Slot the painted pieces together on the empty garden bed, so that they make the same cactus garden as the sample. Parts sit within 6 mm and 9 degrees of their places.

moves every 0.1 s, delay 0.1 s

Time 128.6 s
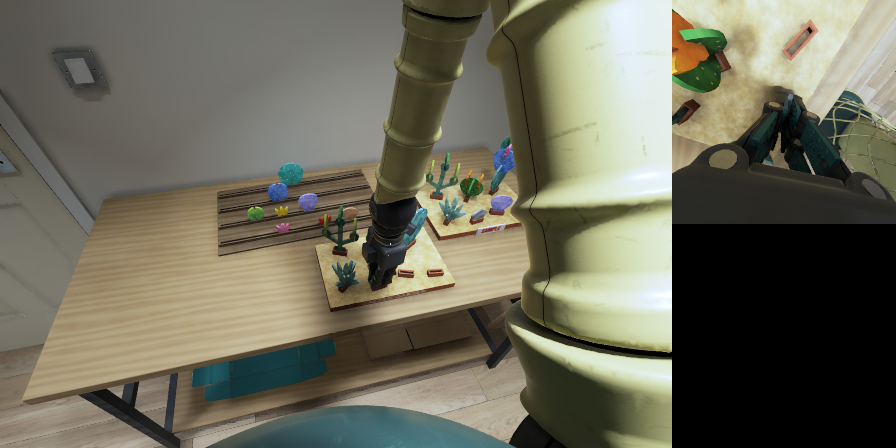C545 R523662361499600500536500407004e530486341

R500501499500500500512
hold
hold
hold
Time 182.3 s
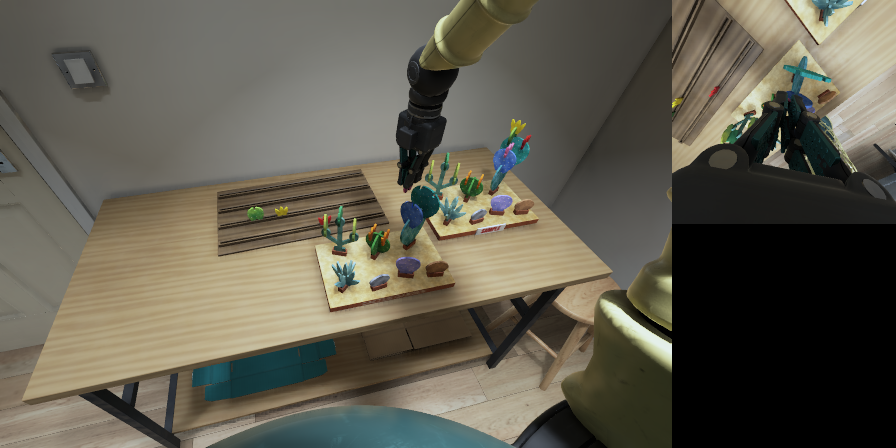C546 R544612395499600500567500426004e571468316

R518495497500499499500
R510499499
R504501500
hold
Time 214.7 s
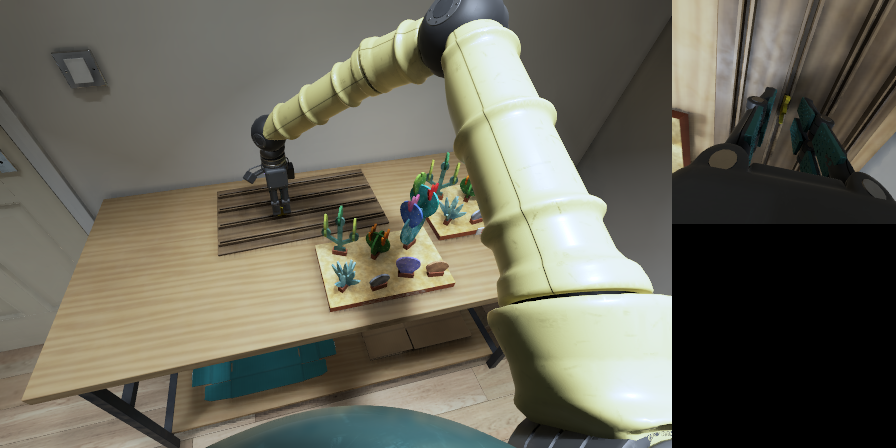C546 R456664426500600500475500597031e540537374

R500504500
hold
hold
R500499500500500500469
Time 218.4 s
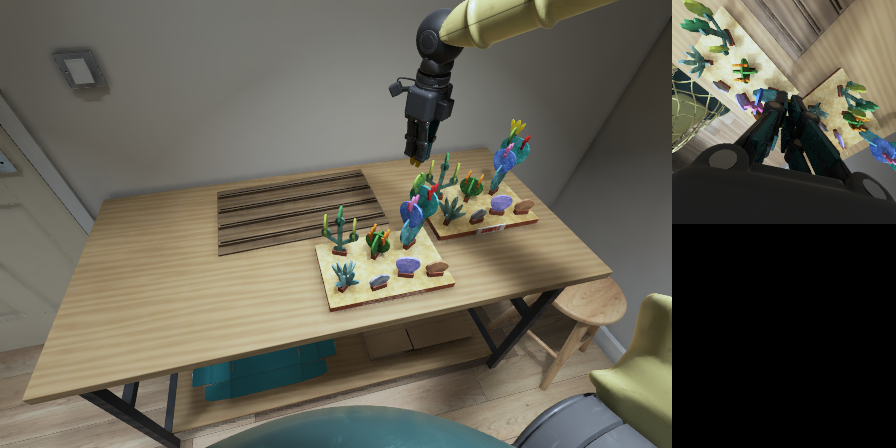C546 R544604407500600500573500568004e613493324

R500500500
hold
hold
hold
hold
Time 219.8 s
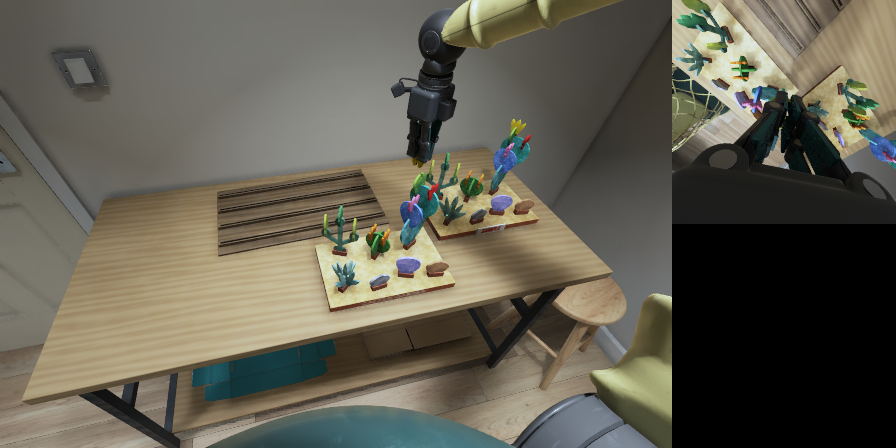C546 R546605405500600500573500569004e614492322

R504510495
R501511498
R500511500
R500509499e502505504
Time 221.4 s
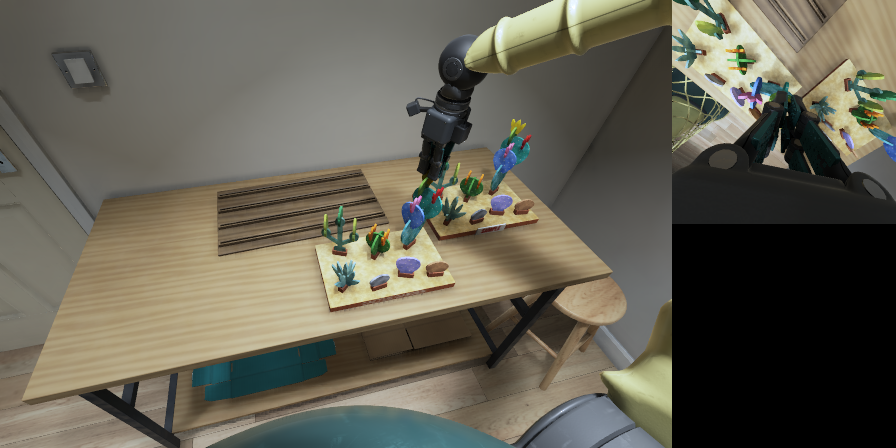C546 R551612399495600505573500568004e624496316

R501499499
R497500502499500499500
R495501504498500498500
R494500505498500498500
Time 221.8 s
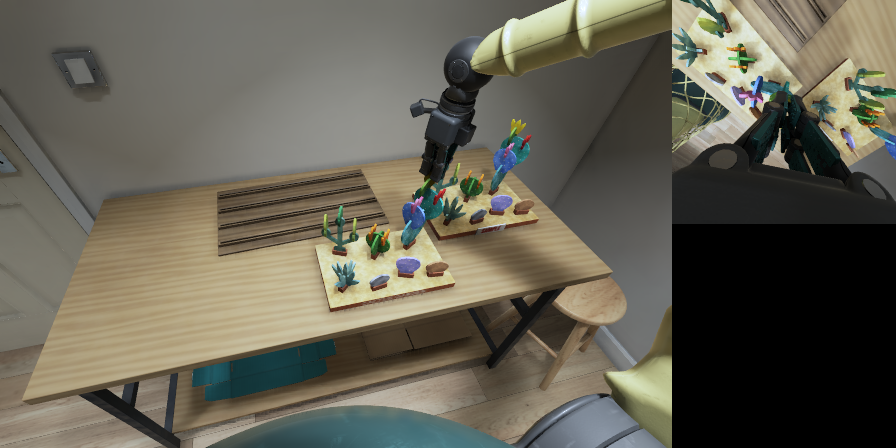C546 R551612399495600505573500568004e622495317

R494500505498500498500
R495500504498500497500
R495500504498500498500e491500509
R496500502499500499500e497502506
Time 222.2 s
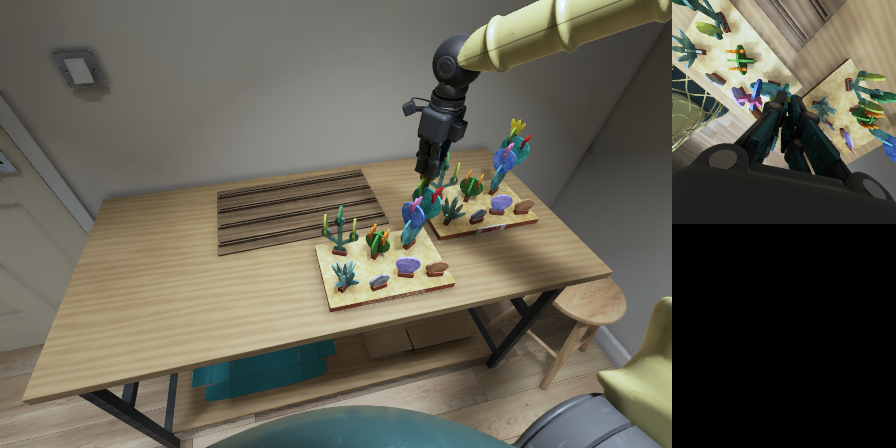C546 R549612401499600501573500569004e617494322

hold
hold
hold
hold
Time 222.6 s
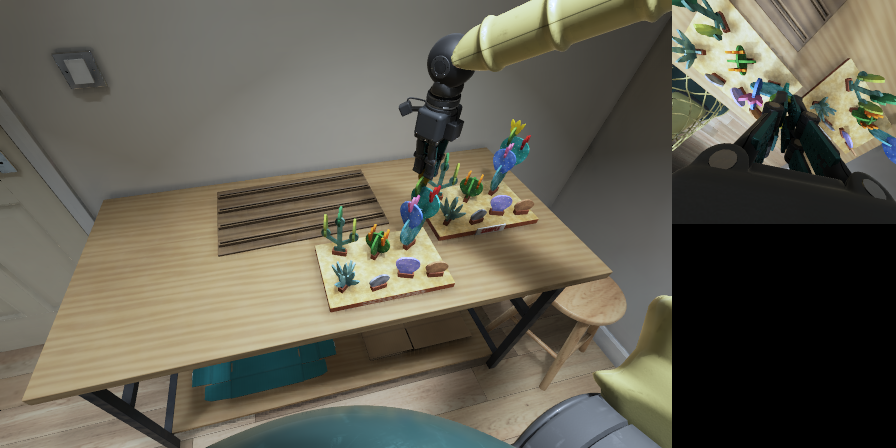C546 R549612402499600501573500568004e617495322

R500500500
R500500500
R500500500500500500512
hold
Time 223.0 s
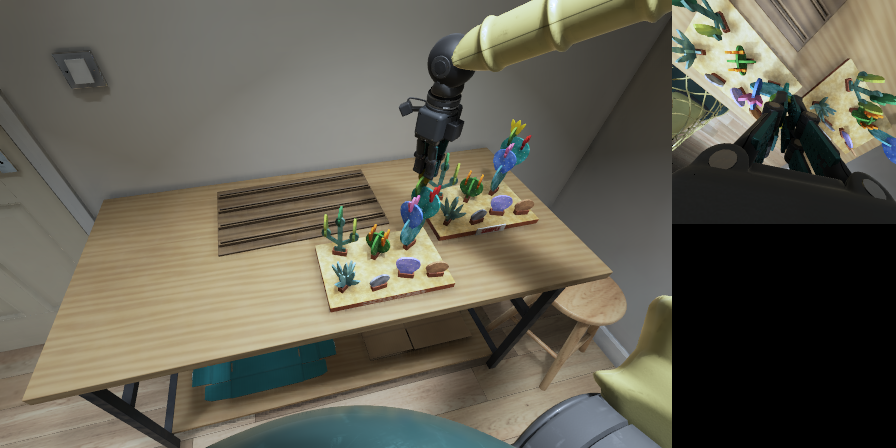C546 R549613402499600501573500569007e617495322

hold
R499499499
hold
hold
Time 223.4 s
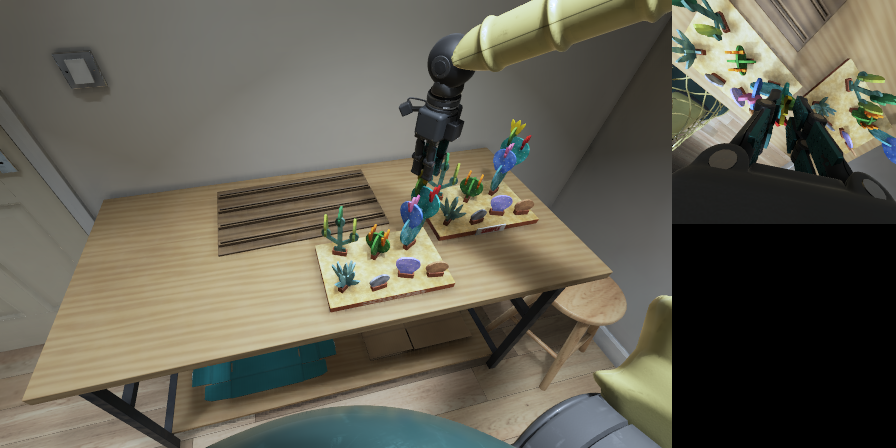C546 R549612402499600501573500569018e617495322

R500496500
R500491500
R499482498
R497475494500500500530
R494472482e505490481
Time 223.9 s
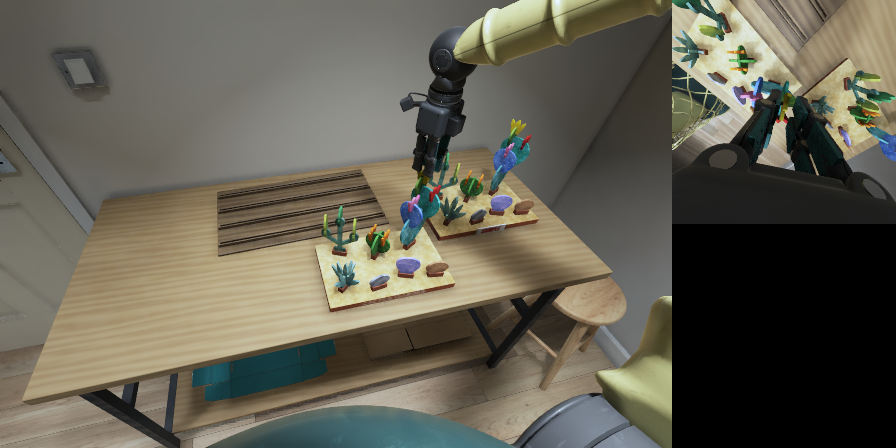C546 R549607401499600501573500569018e618492318

R492474471500500500540e507489476
R491484465500500500530e505489478
R491493465499500499500e503490482
R493489478e502493486
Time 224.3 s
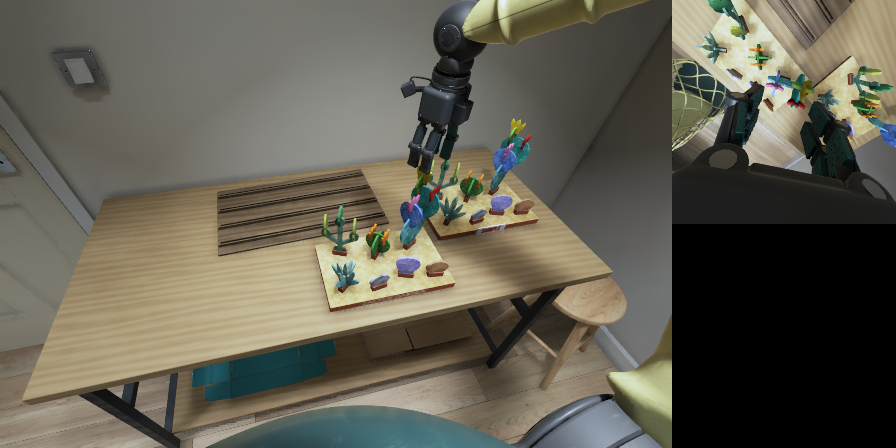C545 R545598389499600501573500569060e620487309

R497481491
R499478498
R500482500
R499488500
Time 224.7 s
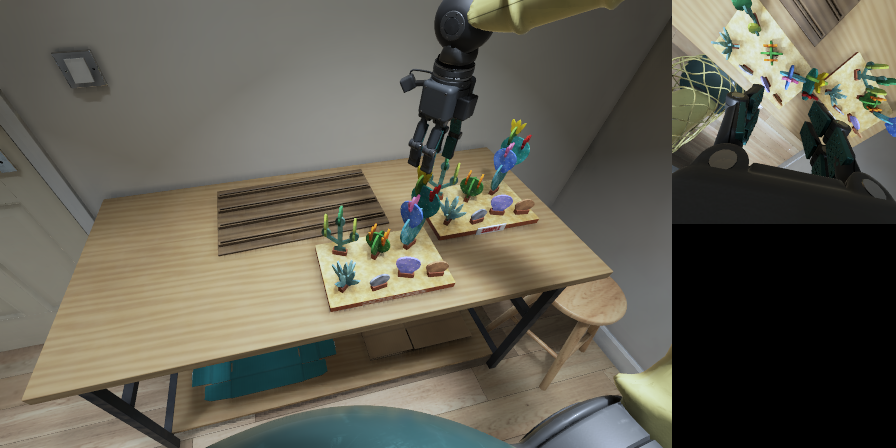C546 R544590385500600501573500569060e621485304

R499493500
R500497500
hold
hold
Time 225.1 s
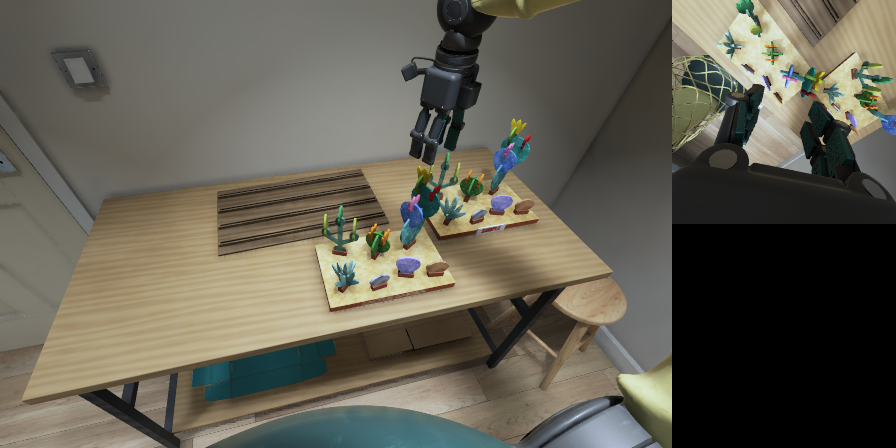C546 R544588385500600500573500569060e621484303

hold
hold
hold
hold
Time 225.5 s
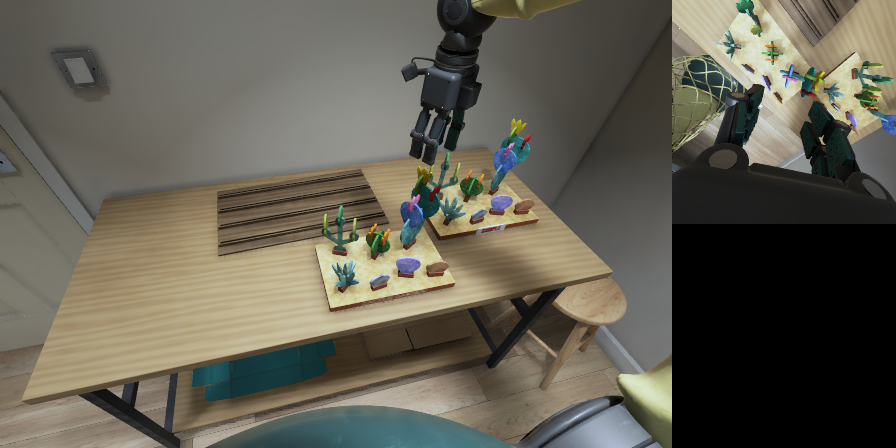C546 R544588385500600500573500569060e621484303

hold
hold
hold
hold
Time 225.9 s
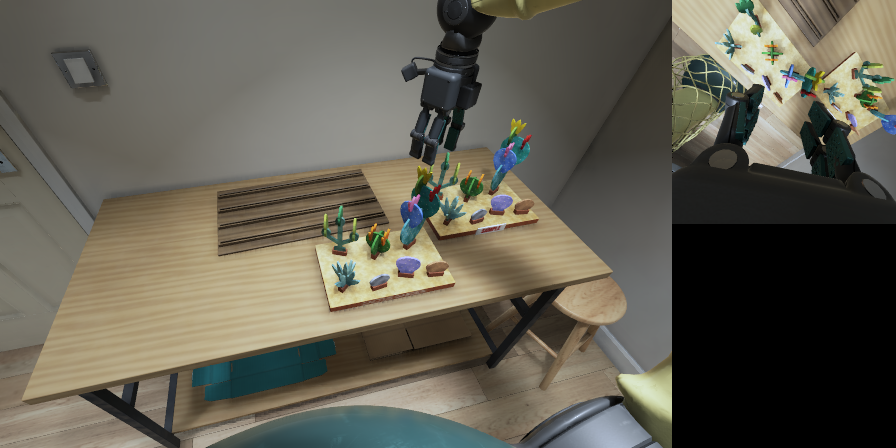C546 R544588385500600500573500569060e621484303

done
